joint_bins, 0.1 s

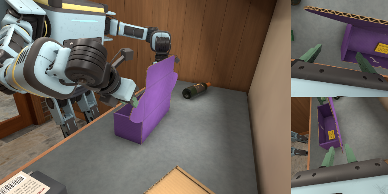R joints 70 41 -37 64 100 -95 -73, 557 -289 229, 0 72 -70, 100 -1 -1, 32. L joints 90 35 -87 97 80 -87 63, 475 159 144, 1 0 -100, 1 -100 0, 104. Torso joints 504. Base. Camera 805 -673 450, -41 82 -41, 89 46 3

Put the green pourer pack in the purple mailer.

128 128 128 128 128 128 128 74 126 142 127 132 128 132 119 242 128 128 128 128
